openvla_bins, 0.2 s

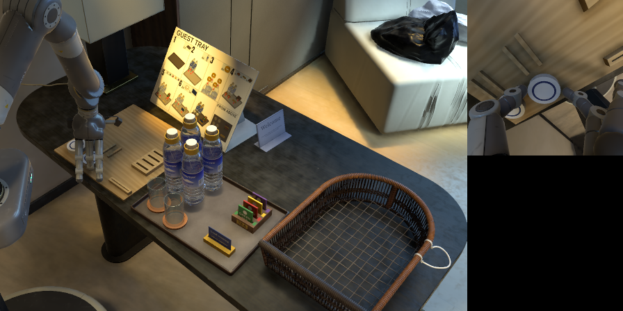R -471 1 1716, -12 76 64, 16 65 -74, 68, tips 0 -47 176, 30 124 157, 0 45 178, -30 124 157. Base. Camera 1934, 2 -75 -66

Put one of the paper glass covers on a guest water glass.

128 128 128 128 128 128 100 128 130 128 128 128 128 128 126 128 128 128 128 128 128 128
